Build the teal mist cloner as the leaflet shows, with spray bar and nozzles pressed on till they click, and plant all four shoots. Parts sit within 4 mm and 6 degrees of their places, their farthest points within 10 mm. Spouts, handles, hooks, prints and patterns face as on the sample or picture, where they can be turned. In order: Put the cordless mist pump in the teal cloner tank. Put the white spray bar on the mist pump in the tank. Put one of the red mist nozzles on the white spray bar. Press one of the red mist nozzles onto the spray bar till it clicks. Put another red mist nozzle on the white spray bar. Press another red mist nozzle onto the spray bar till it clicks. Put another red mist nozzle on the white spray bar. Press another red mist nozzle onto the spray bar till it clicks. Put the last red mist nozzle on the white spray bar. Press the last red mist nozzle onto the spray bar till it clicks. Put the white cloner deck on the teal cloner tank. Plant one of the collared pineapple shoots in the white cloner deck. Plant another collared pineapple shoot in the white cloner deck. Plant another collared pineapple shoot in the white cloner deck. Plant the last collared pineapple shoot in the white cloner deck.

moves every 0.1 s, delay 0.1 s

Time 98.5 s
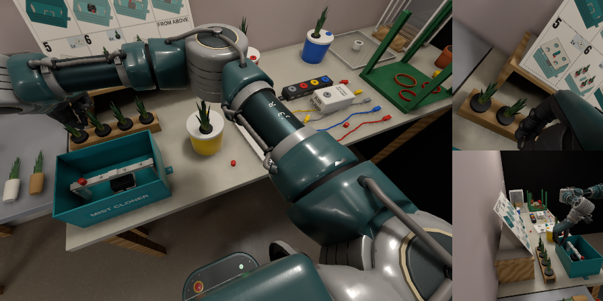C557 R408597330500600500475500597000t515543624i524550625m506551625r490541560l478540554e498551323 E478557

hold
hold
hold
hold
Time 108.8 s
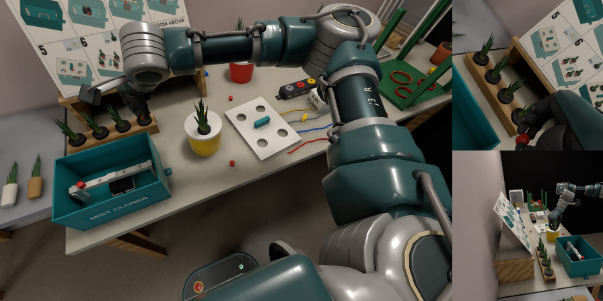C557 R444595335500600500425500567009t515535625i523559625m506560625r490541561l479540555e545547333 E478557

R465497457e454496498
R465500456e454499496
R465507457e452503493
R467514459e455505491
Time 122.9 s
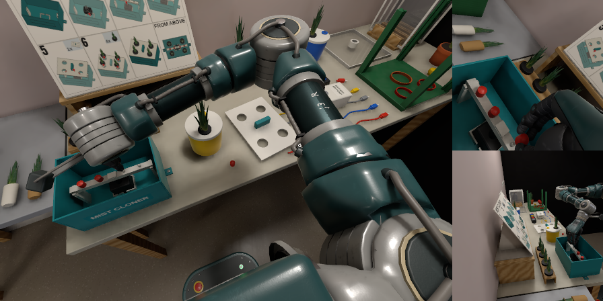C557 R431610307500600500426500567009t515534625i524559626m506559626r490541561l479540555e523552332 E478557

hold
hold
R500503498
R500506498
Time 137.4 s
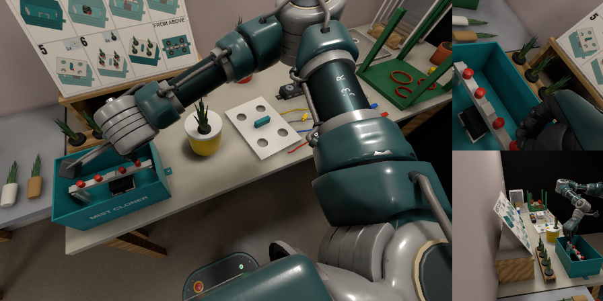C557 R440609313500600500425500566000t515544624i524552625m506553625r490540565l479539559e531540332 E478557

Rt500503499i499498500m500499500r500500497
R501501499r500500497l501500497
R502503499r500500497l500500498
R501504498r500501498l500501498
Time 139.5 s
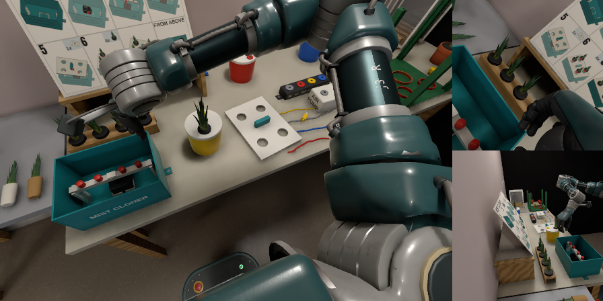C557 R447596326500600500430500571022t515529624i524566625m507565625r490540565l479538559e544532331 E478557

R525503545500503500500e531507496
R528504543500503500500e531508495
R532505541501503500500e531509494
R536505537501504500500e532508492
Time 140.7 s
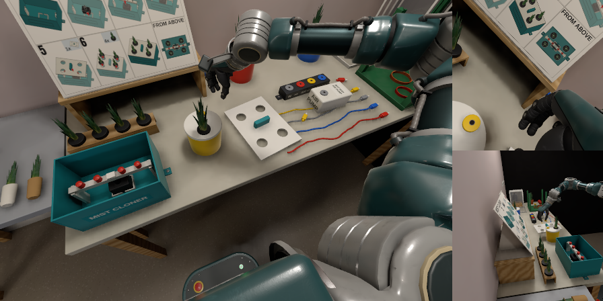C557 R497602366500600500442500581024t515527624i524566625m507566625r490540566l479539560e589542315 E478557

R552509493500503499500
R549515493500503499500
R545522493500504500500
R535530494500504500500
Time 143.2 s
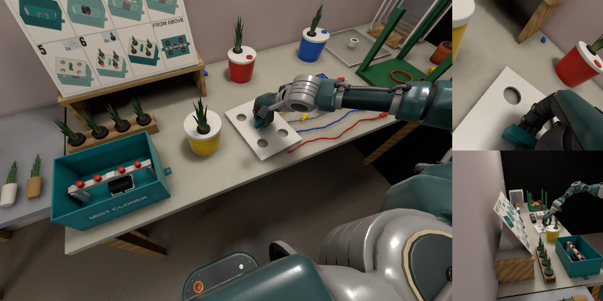C557 R530632363500600500450500587013t515531624i524559625m506560625r490540566l479539559e606554297 E478557

R499489499500499500500i498491497r500500497
R499476499501497500500i498490496m500491496r500500497l501501497
R499461499501493500500i499489496m499490496
R498449498500490500500t502519493r500500497
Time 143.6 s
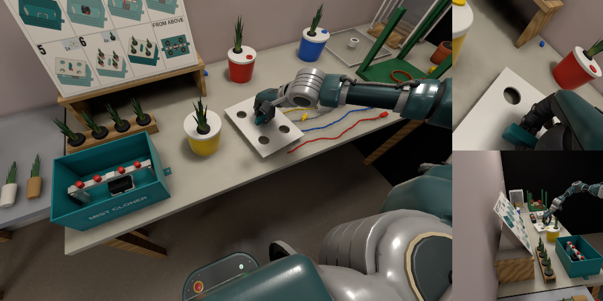C557 R530626363500600500448500585011t515533624i523559625m507559625r490540562l479540556e607553295 E478557

R496443498500489500500m499491496r500500497l500500498e505491492
R494442498500488500500
R492442498500488500500r500501497l500500498
R489443497499487500500
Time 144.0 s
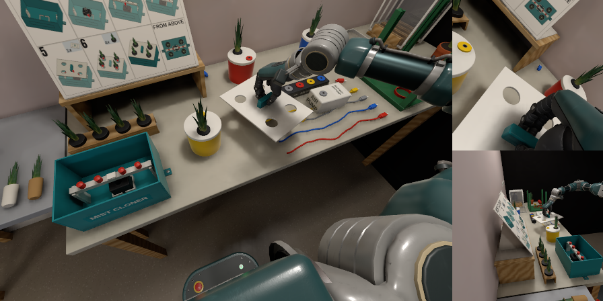C557 R529603363500600500434500575011t515533624i525558625m506559625r490540559l479540553e609551292 E478557

R485444497500487500500
R480446496500486500500r499501499l500501499e489482513
R474449495500486500500e485480518
R468449495500485500500e480478522
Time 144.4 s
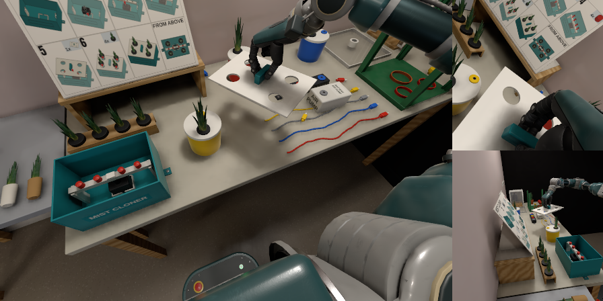C557 R522579362500600500421500561011t515533624i525558625m506559625r490542557l479541552e606545296 E478557

R460458493500485500500r500501499l500501499e476477524
R454466493500486500500e472477525
R449475492500487500500e468480526
R446483491500487500500e466483525
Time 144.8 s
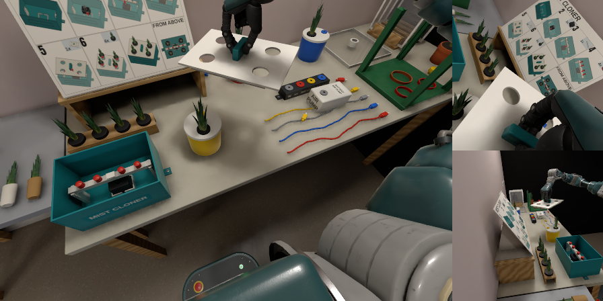C557 R505563360500600500409500543011t515533624i525558625m506559625r490542556l478542551e596535307 E478557

R445491489500488500500e465485523
R445495486500489501500e464488521
R446498480500490501500e465490518
R448498475500490500500e466491516
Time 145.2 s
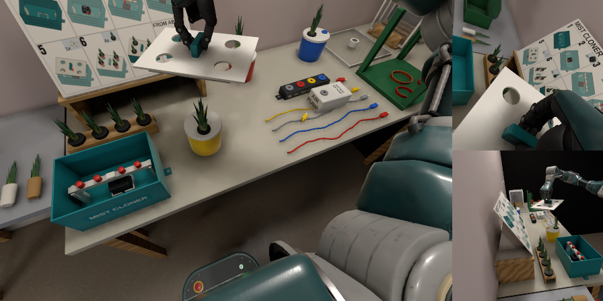C557 R481559355500600500403500526011t515533624i525558625m506559625r490542556l478542551e581528317 E478557

R451497469500489500500e467491513
R454498466500489501500e468492511
R456499463500489501500e469493509
R458500461500489500500e468494508
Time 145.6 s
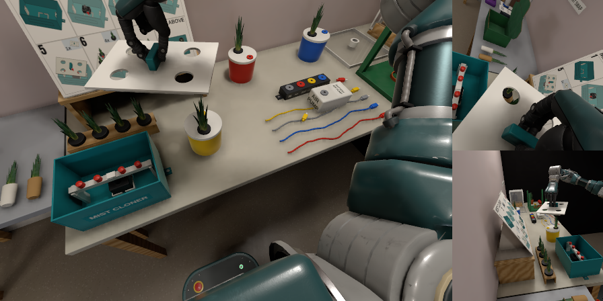C557 R461559342500600500400500510011t515533624i525558625m506559625r490542556l478542551e566523323 E478557

R459506460500488500500e467497508
R461514461500488501500e466502508
R464525465500487501500e468509509
R469534470500485500500e469517510
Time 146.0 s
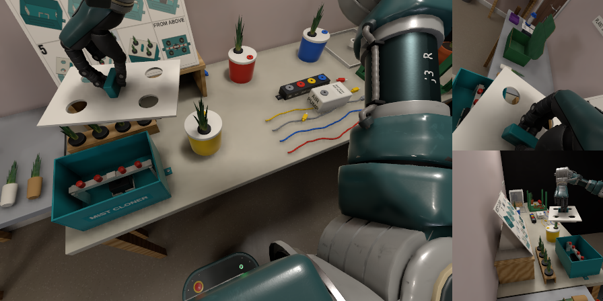C557 R444563325500600500400500492011t515533624i525558625m506559625r490542556l478542551e551521326 E478557

R477543477500485500500e475525511
R484550484500486501500e481529510
R491552490500488501500e487530508
R495549494500490500500
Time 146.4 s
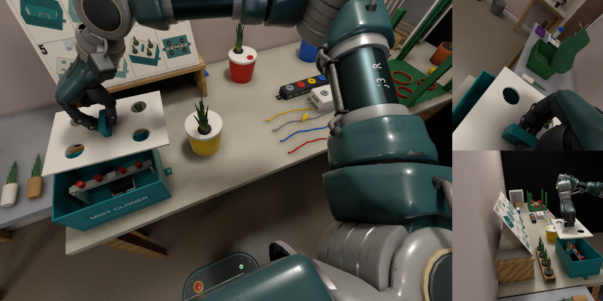C557 R435583317500600500404500471011t515533624i525558625m506559625r490542556l478542551e540531330 E478557

R498537497500492500500
R499525498500495500500
R500512498
R500503498t503520493r500501500
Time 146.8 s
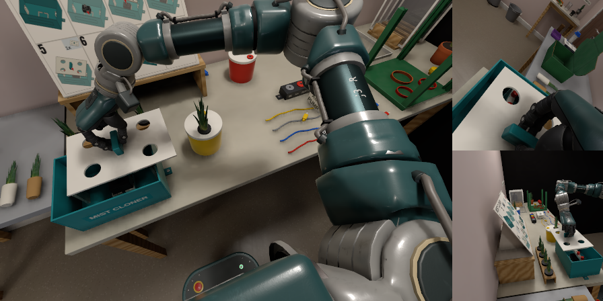C557 R434598316500600499408500461011t515533624i525558625m506559625r490542556l478542551e537541332 E478557

hold
hold
hold
R494501493
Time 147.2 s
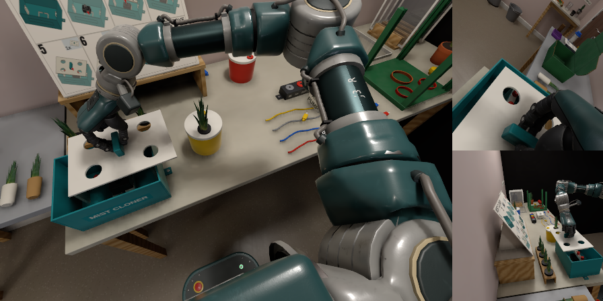C557 R434598316500600499408500461011t515533624i525558625m506559625r490543556l478542551e537542333 E478557

R488503486500500501500
R481505478500501501500e481497499
R478507475500501501500e478495498
R481507479501501502500
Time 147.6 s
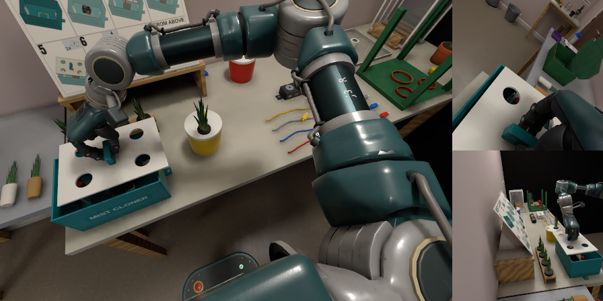C557 R428600310499600499407499462011t515533624i525558625m506559625r490543556l478542551e532541332 E478557

R488508486
R495504493
hold
hold
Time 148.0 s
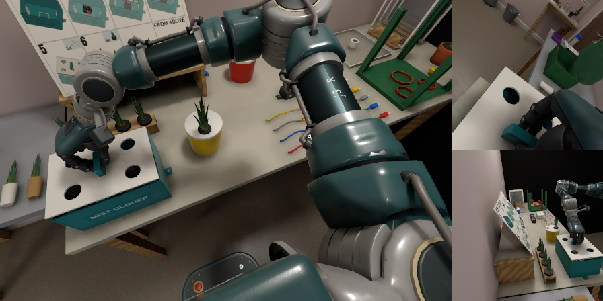C557 R424603305498600500407498463011t515533624i525558625m506559625r490543556l478542551e526540332 E478557

R500503499
R500506498
R500507498
R499506499
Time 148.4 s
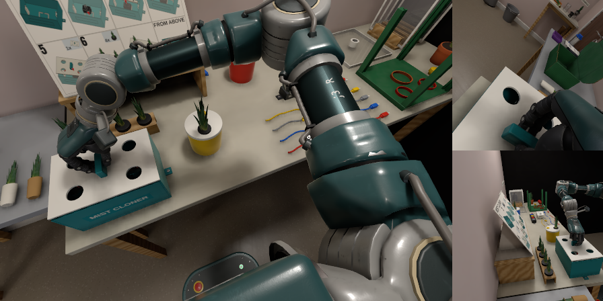C557 R424605305498600500407498463011t515533624i525558625m506559625r490543556l478542551e526541332 E478557

R499504499
hold
hold
R500502499500499500500t501510497i498495498m500495498
Rt500501500i500500501m500499500
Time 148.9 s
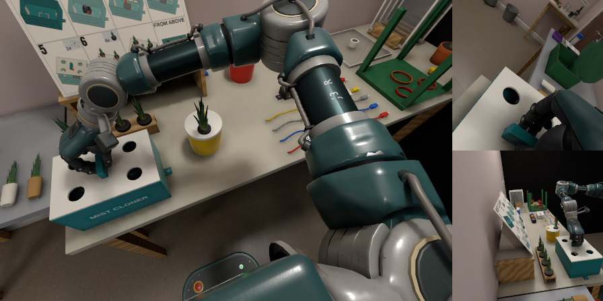C557 R424606305497600500407498463011t515533624i525558625m506559625r490543556l478542551e526542332 E478557

R500502499500499500500t500499500i500501500m500501500
Rt500498500i501501500m500502500
Rt500498500i500502499m500502500
R500499499t500498500i500503500m500503500
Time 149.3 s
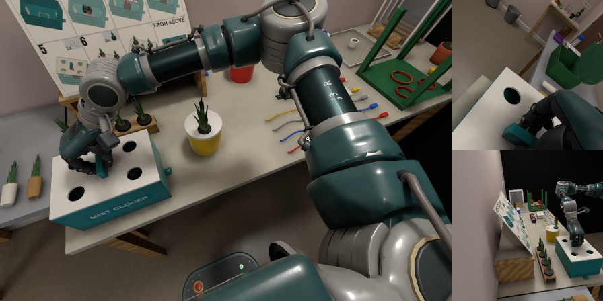C557 R424606305497600500408497461014t515531624i525560626m506560625r490543556l478542551e526543332 E478557

R500490498t500496500i499506500m500505500r500498503l500499503
R499480498t500498500i499504500m500503500r500497504
R499473500500504499500t500493500i499508500m500508500r500498507l501498506
R500470503500509499500t500493500i500508500m500508500l500499504e503474496
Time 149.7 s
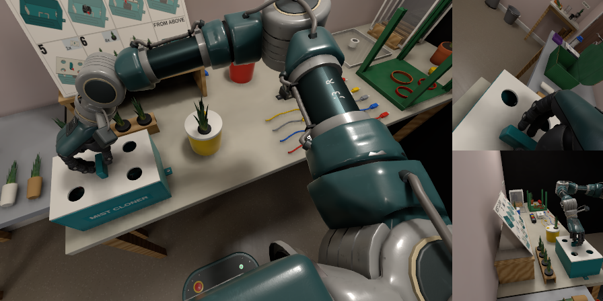C557 R424602305497600500408497461022t515528624i524565625m506565625r490541558l478541553e527541332 E478557

R502471513500513500500m500507500r500500504l500500503e508474496
R503475525500516500500r500500502l500500502
R504481537500518499500r500500502
R505485543500518499500r500500502
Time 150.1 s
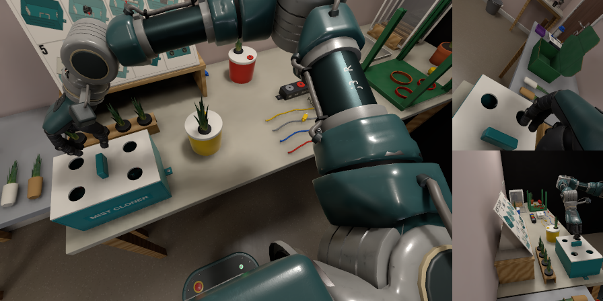C557 R425591311498600500402498478037t515521624i524573625m506573625r490541564l478540557e530532331 E478557

R505487546500518499500l501500501
R506489547500518499500e508492498
R506490546501518500500e505490497
R505491545501518500500l500499501
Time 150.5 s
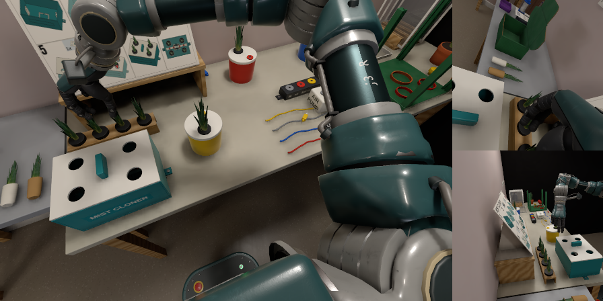C557 R428585331499600500400499506037t515521624i524573625m506573625r490541566l479540559e534528330 E478557

R505495543500518499500
R505500540500518499500
R504506535501518499500
R503511529501518500500e492497499
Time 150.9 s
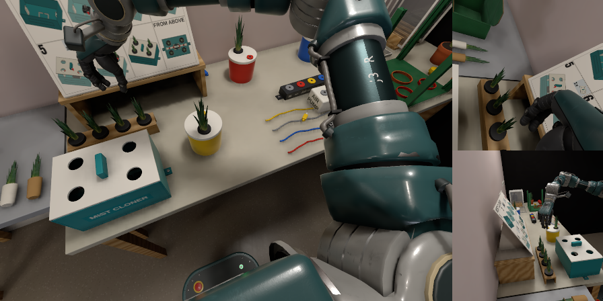C557 R430582351500600500405500532037t515521624i524573625m506573625r490540566l478539560e535526329 E478557

R501520519500517500500
R500525510500515500500
R500525504500511500500
R500519500501507499500
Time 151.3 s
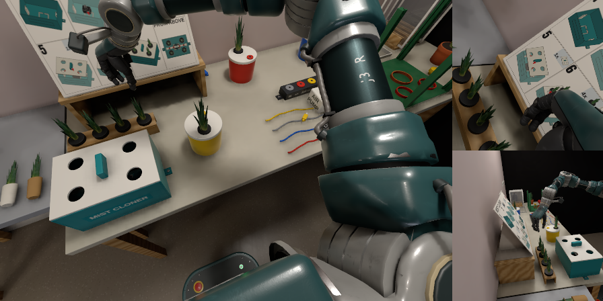C557 R431590360500600500416500555037t515521624i524573625m506573625r490540566l478539560e532526329 E478557

R500510498501504499500
hold
hold
R498508498t500502500i500497500m500497500
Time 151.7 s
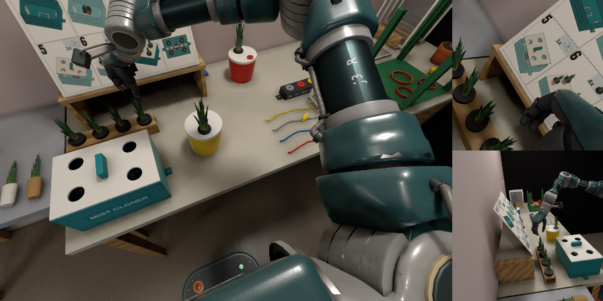C557 R431595361500600500420500560037t515521624i524573625m506573625r490540566l478539560e530527329 E478557

R497519498t500504500i500495500m500495500e495508502
R498532498t500504500i500495500e493513503
R499539499t500504500i500496500m500496500e493519504
R500541498t500503500e493521504
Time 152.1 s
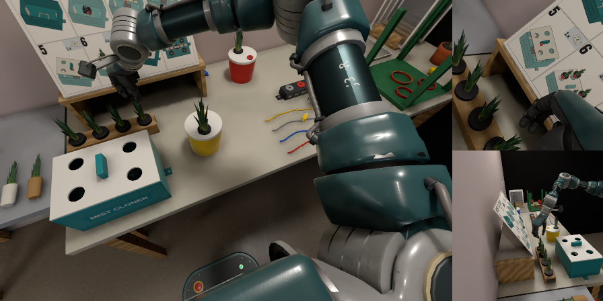C557 R431603361500600500420500560030t515524624i524569626m506569625r490540566l478539560e528530330 E478557

R500535499i500498500e495518503
R500526499t500504499i499497499m500497499r500500497l501501498
R500517498t500503500i500497500m500497500r500499500l501500500
R499509498t500508500i500495500m500496500r500500501
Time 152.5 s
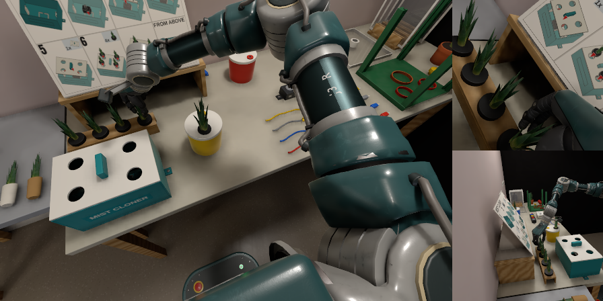C557 R431618361500600500420500560024t515527624i524566625m506566625r490540565l479539559e526537331 E478557

R499503498t500502501m500496501l500500501
R500501499t500503500i500495500m500496500
Rt500500499i500499500m501500500
R500500499t500505498i499498499m500499499r500500498l500500499
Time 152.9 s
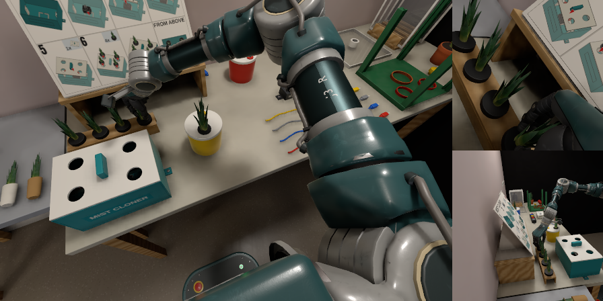C557 R431621360500600500420500560016t515531624i524561626m506562626r490540566l479539560e525539331 E478557

Rt501506499r500500497l500500497
Rm500498499
Rr500500497
R499498498i500497499r500500497l501501498
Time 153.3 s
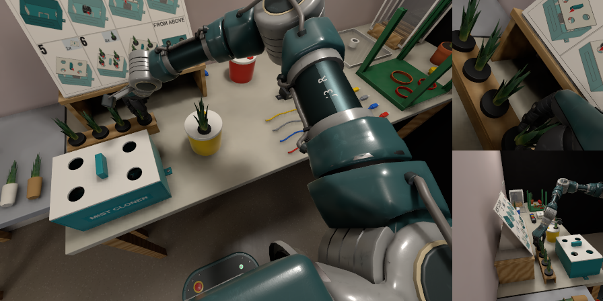C557 R431621361500600500420500560014t515532624i523561625m506562625r490540564l479539557e525539331 E478557

R499491498m500498499l501501498
R499483499r500501498l500501498
R500477499
R500473497e503487498
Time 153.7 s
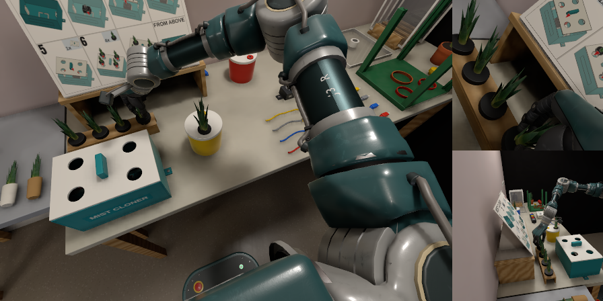C557 R431617361501600500420500560014t515532624i524561625m507561625r490541561l479540555e526537331 E478557

R501468493t500505499r500501499l500500499e506481496
R502463487e508478495
R505462476e512476494
R507464465e513475493
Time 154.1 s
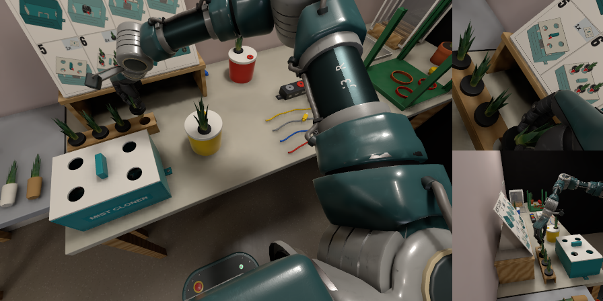C557 R431604358500600500420500560013t515533624i524561625m507561625r490542560l478540554e529529329 E478557

R508470457e513475492
R509476454499500500500e511477491
R510481452e510479491
R510484451e508481491
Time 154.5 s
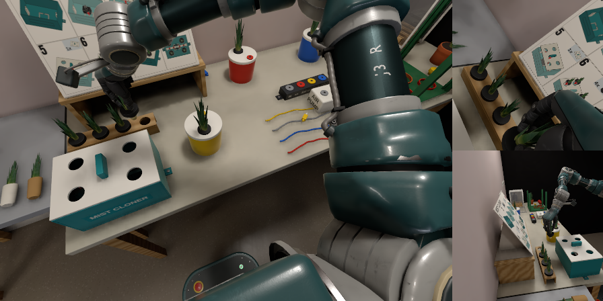C557 R435591342500600500420500560013t515533624i524561625m507561625r490542559l478540554e535518326 E478557

R510486449e505482490
R510489449e502483490
R510493449e499485491
R510499451e495487492
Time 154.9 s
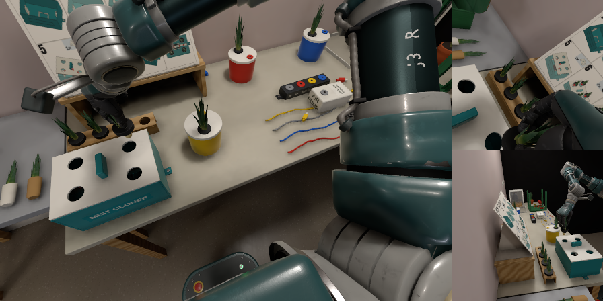C557 R440585321500600500420500561013t515533624i524561625m507561625r490542559l478540554e537509322 E478557

R508508458
R506514469
R503518483
R501517493
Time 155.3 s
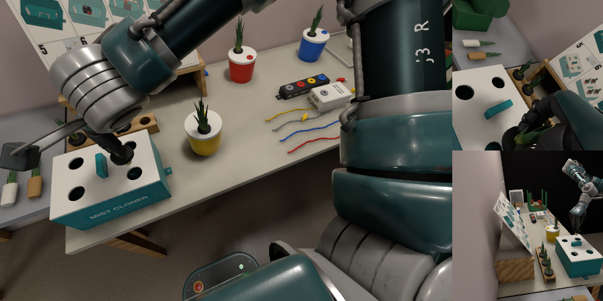C557 R444588304500600500420500561013t515533624i524561625m507561625r490542559l478540554e534506320 E478557

R500510498
hold
R499500498
hold
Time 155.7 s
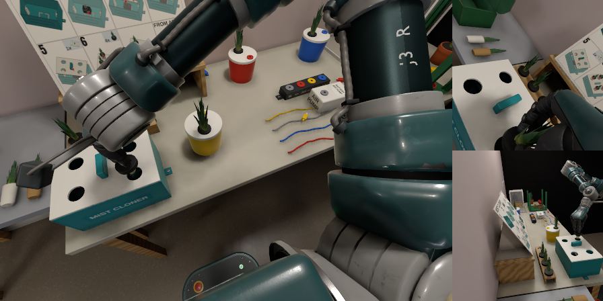C557 R444592302500600499420501561013t515533624i524561625m507561625r490542559l478540554e532508321 E478557

hold
hold
R500508499
R500516499
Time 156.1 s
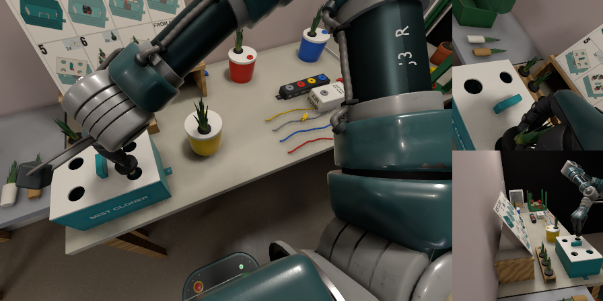C557 R444593302500600499420501560013t515533624i524561625m507561625r490542559l478540554e532508321 E478557

R500518499
R500517499e494509504
R500515499
R499512498
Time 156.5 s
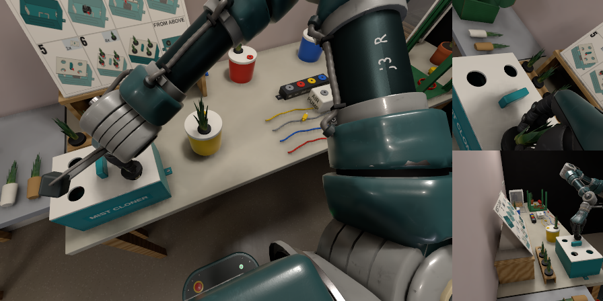C557 R444600302500600499420501560013t515533624i524561625m507561625r490542559l478540554e529512323 E478557

R499511499
R500511499
R500509499
hold
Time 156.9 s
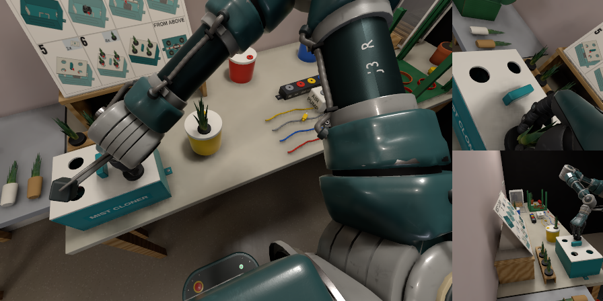C557 R444604302500600499420500560012t515533624i524559624m507561624r490542559l478540554e527516325 E478557

hold
hold
R501504499500499500500i500499500
Rt500501500i500499500m500499500
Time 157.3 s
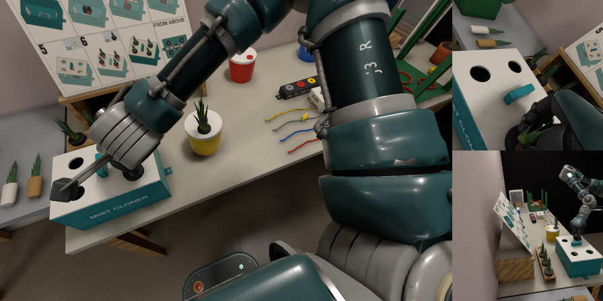C557 R444604302500600499420501560012t515533624i524559625m507561624r490542559l478540554e527516325 E478557

Rt500499500i500501500m500501500
R500503499t500498500
Rt500497500i500502500m500502500
R500501499t500496500i500503500m500503500
R500492499t500492500i500507500m500507500r500500501l500500501
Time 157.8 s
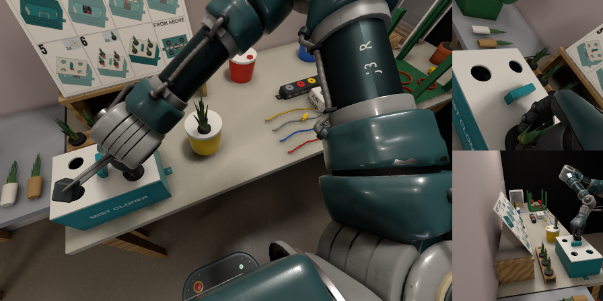C557 R444605302500600499420501560013t515533624i524560625m507562624r490542559l478540554e527516325 E478557

R500480499t499486501i500514501m500513501r500498503l500499502e509485494
R500463498t500489501i500510501m500509501l500499504e514475488
R500452498t500494501r500498503l501499504e519470485
R499447499500499500500t500499500r500500502l501500503e521472484
